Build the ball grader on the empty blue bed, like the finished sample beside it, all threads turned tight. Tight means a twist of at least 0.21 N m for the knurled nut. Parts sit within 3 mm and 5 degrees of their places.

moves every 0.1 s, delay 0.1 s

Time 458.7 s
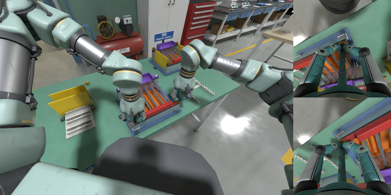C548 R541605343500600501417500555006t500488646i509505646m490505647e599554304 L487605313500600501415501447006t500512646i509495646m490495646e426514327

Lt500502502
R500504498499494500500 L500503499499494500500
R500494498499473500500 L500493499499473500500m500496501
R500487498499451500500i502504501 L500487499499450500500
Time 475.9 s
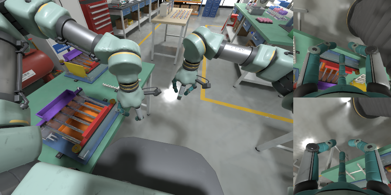C548 R541596342500600500401500489036t500474646i522513646m477513647e599543303 L486594312500600499557500418035t500526647i522487646m478487646e421510323

hold
hold
L487498502500493500500t500504500i504498500m497498500
L471497505500485500500
L448496508500475500500
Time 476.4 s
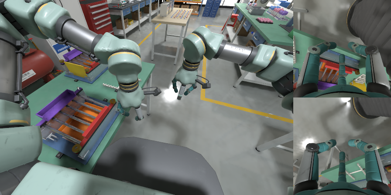C548 R541596342500600500401500489036t500474646i522513646m477513647e599543303 L485594312500600499559499419037t500527647i523487646m477487646e420511323

L431495510500468500500
L420494510500464500500m499500500
L415495510500462501500e417522446
L414495507500462501500e422530440
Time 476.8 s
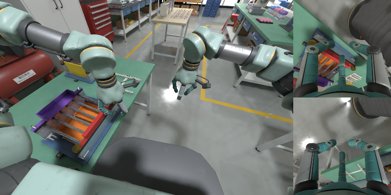C548 R541596342500600500401500489036t500474646i522513646m477513647e600543303 L462593317501600499585499447043t500530647i526485646m475485647e391516308

L414495506500462501500e427544437
L414494503500463501500e435556436
L413495501500464501500e446563436
L412495499500464502500e457564438
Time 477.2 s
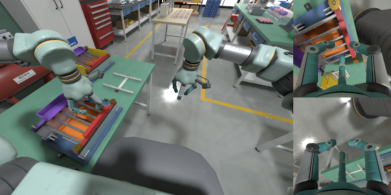C548 R542596342500600500401500489036t500474646i522513646m477513647e600543303 L434591319501600500599499487043t500530647i526485646m474485647e367533286

L412495498500464502500
L413494497500464502500
L414495495500465501500
L414496492499465501500e490534457
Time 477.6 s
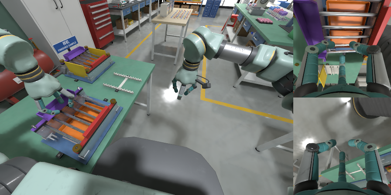C548 R542596342500600500401500489036t500474646i522513646m477513647e600543303 L408590319501600500597499523043t500530647i526485646m474485647e360549271

L414498488499466501500e493521457
L414505484499467502500e494508454
L416513482500468502500e496501456
L417521480500468502500e497495457
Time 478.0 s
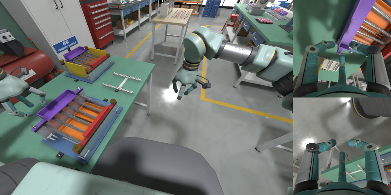C548 R542596342500600500401500489036t500474646i522513646m477513647e600543303 L377591316502600500578499562043t500530647i526485646m474485647e357560252

L419525479500469502500e499493462
L421527476500469502500e500493470
L422528474500470502500e501498477
L423530470500470502500e502506482
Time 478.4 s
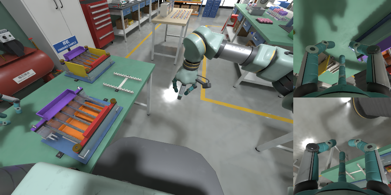C548 R542596342500600500401500489036t500474646i522513646m477513647e600543303 L353599310501600500555500583043t500530647i526485646m474485647e356558242

L424530468500470501500e502510489
L425530467500470501500e501510498
L426530467500470501500e500508507
L428529468500471501500e500507516
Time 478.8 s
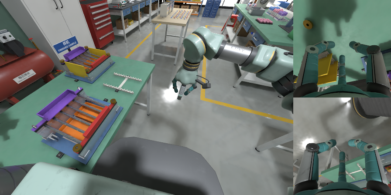C548 R542596342500600500401500489036t500474646i522513646m477513647e600543303 L324611299501600499519500598043t500530647i526485646m474485647e357561238

L433528470500473502500e499506525
L447526476500479502500
L463522483500485502500
L480513491
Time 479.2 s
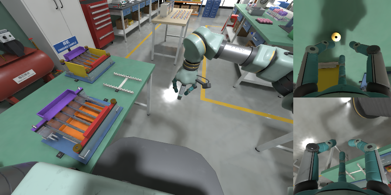C548 R542596343500600500401500489036t500474646i522513646m477513647e600543303 L303621290501600500490501599043t500530647i526485646m474485647e357563245

L491505496
hold
hold
hold
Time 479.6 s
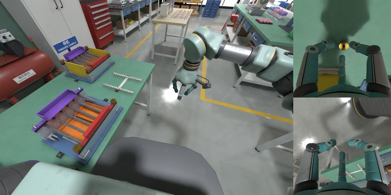C548 R542596342500600500401500489036t500474646i522513646m477513647e600543303 L299624288500600500485500599043t500530647i526485646m474485647e357563247

hold
hold
L502497499
hold
L502497499
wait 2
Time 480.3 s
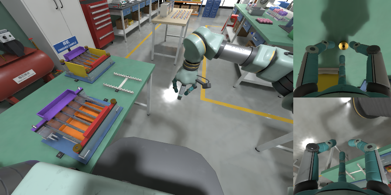C548 R542596343500600500401500489036t500474646i522513646m477513647e600543303 L300623288500600500485500599043t500530647i526485646m474485647e357563247

L504505500
L505511501501499500500
L505516501
L503515501
L502510500
